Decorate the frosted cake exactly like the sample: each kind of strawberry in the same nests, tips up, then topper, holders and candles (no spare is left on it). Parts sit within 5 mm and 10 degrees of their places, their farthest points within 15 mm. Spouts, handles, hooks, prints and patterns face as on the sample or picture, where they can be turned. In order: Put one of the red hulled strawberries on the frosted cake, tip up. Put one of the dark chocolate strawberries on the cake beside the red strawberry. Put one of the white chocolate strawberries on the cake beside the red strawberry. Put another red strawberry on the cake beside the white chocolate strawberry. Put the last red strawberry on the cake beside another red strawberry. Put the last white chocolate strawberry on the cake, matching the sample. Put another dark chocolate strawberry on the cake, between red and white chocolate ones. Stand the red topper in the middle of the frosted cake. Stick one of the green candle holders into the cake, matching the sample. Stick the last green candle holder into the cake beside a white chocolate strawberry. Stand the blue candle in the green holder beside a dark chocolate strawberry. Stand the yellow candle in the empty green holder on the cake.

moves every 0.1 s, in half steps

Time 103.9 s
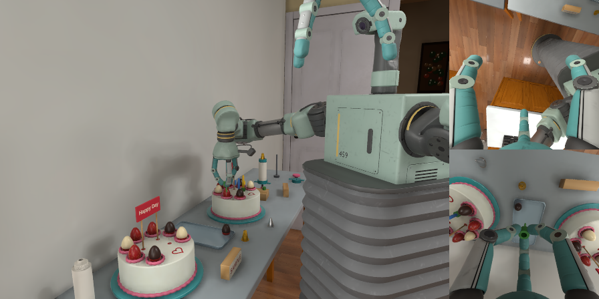C511 R499579494500600508429505430013t500486647i512508646m487508647e519542556 L539489361500600500470500595142t500582647i571459647m429459647e596461332

R437502386498446501500t499511495i489492494m515492492e423466409
R438506388498446501500t499512494i488491492m517491490
R438508388498448501500t499514493i486490491m518490489
R438510388498448501500t499514493i485490491m518489489
R436510389498448501500t499514493
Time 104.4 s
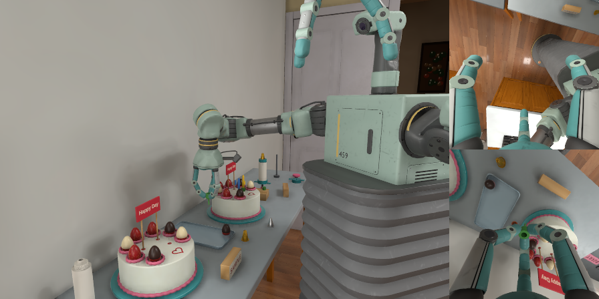C511 R485581469497600506462505408013t500486647i513507646m487508647e504537534 L540489361500600500470500595142t500582647i571459647m429459647e596461332

R432510391498448501500t499514493e458478393
R427510393498450501500e465478393
R422510401498452501500e472480393
R414510409498458501500e478488393
R405510417498466501500
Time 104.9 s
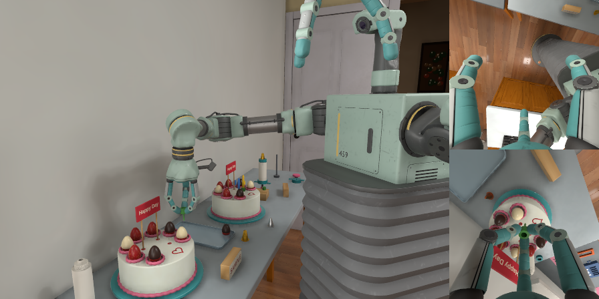C511 R467583446496600505498504400013t500486647i512507646m487508647e496533511 L540489361500600500470500595142t500582647i571459647m429459647e596461331

R406514428498476501500
R420524442498486501500
R441536458
R469552478499498503500
R488556495
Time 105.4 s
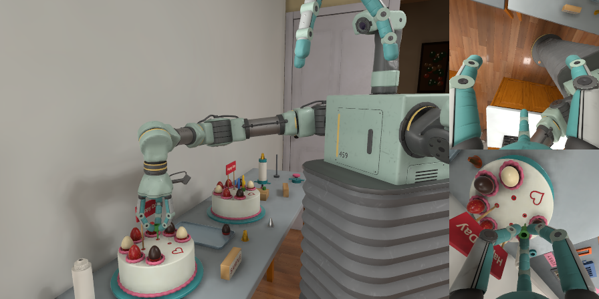C511 R453591435495600504507504400013t500486647i512507646m487508647e495534492 L540490360500600500470500595142t500582647i571459647m429459647e596461332

R499544503
R503528505498500501500
hold
R504504503
hold
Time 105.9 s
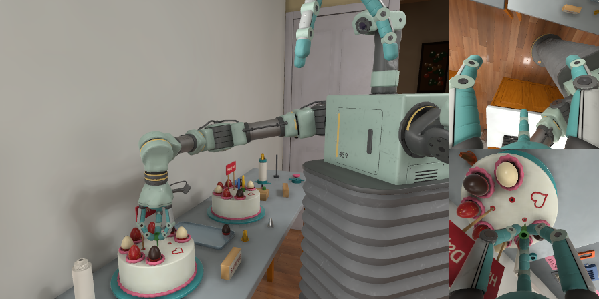C511 R453597435495600503507504400013t500486647i512507646m487508647e496538492 L540490361500600500470500595142t500582647i571459647m429459647e596461332

hold
Rt499514493i484491491m517488489
hold
hold
R503498505
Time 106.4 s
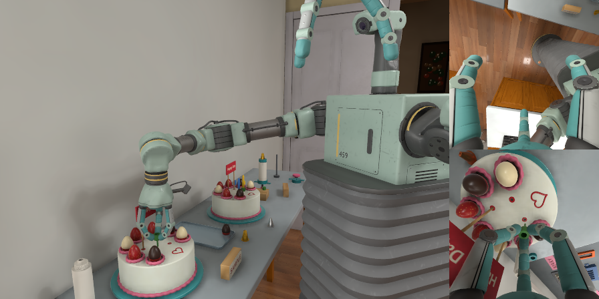C511 R453597435495600503507504400013t500486647i512507646m487507647e496538491 L540490361500600500470500595142t500582647i571459647m429459647e596461332

hold
R503498505
hold
Rt499514493m518490489
hold
hold
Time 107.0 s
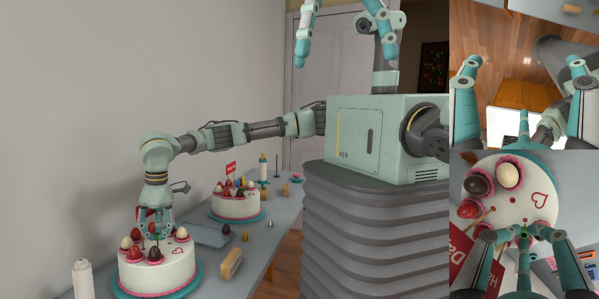C511 R453597435495600503507504400013t500486647i512507646m487507647e496538492 L540490361500600500470500595142t500582647i571459647m429459647e596461332

R502502504
R502508504
R502512504
R502508504
hold
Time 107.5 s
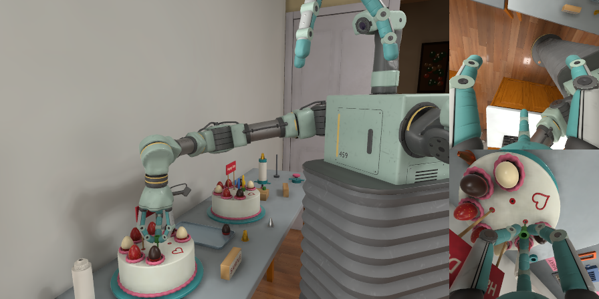C511 R452599436495600503507504400013t500486647i512507646m487507647e496539492 L540490361500600500470500595142t500582647i571459647m429459647e596461332

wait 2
R504502503
R504506504
R504510503
R501512502
R502516499t499514493i486490491m518490489
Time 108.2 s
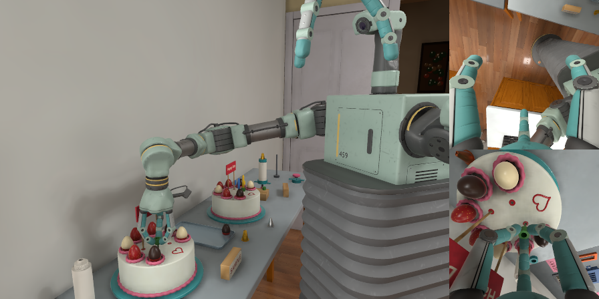C511 R453601436495600503507504400013t500486647i512507646m487507647e496541492 L540490361500600500470500595142t500582647i571459647m429459647e596461332

R503520501
R504524503
R504528503
R504526503
R504524503
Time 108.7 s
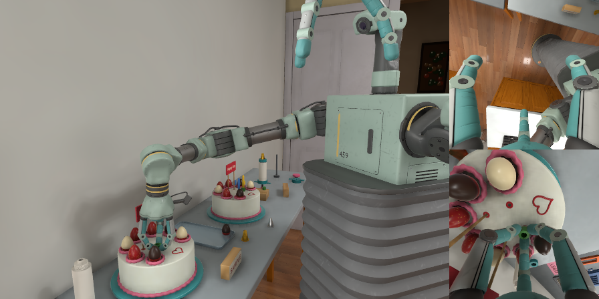C511 R453605436495600503507504400013t500486647i512507646m487508647e497544491 L540490361500600500470500595142t500582647i571459647m429459647e596461332

hold
hold
hold
R504504503
hold
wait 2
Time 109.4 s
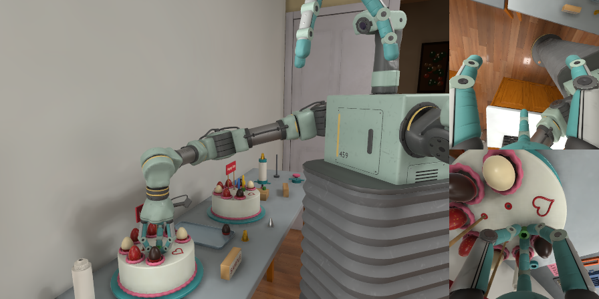C511 R453607436495600503507504400013t500486647i513507646m487508647e497545491 L540490361500600500470500595142t500582647i571459647m429459647e596461332

Rt499507497i492495496m509495496
R504498503t500501500i499500500m501500500
R504488503t500498500i501501500m499501500
R504476503t500497500i502501500m498501500
R504458503t500496499i503501499m497501499
R508446507t500494499i505503499m495502499
R526440530500502500500i504502500m496502500
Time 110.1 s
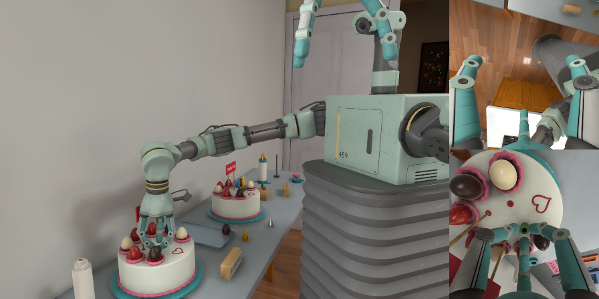C511 R453603436495600503507504400020t500482647i515509646m484509647e496541492 L539490361500600500470500595142t500582647i571459647m429459647e596461332

R546442553500506500500
R566448579500508500500
R578456593500508500500
R580462603500508500500
R581468605500506500500
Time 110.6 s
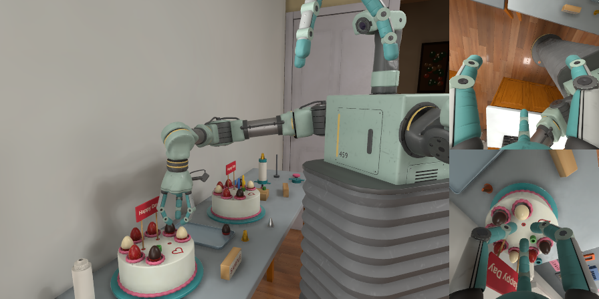C511 R466591452494600503502504400027t500478646i518510646m481511647e497537514 L540490361500600500470500595142t500582647i571459647m429459647e596461332

R581472605500508500500
R582476607
R580478608502508499500
R578480611501508497500
R578482611501508497500
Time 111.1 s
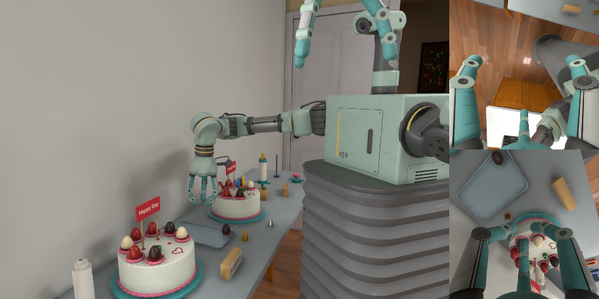C511 R483586475493600504497504400027t500478646i518510646m481511647e506535540 L540490361500600500470500595142t500582647i571459647m429459647e596461332

R576484612501508497500
R576486612500508500500
R574488613500508500500
R572488614500506500500
R572490614502506499500
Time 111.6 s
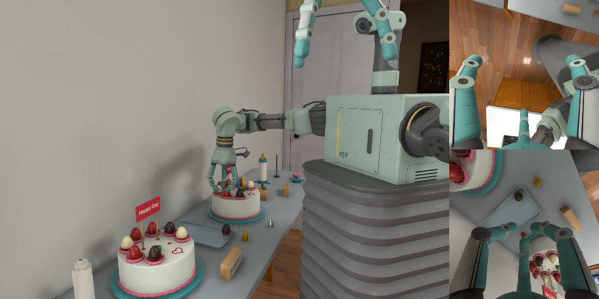C511 R499584500494600504491503400027t500478646i518510646m481511647e525532564 L540489361500600500470500595142t500582647i571459647m429459647e596461332

R569492613502506499500
R569494613502508499500
R566494615501508502500
R567496616501508502500
R565498617502508499500
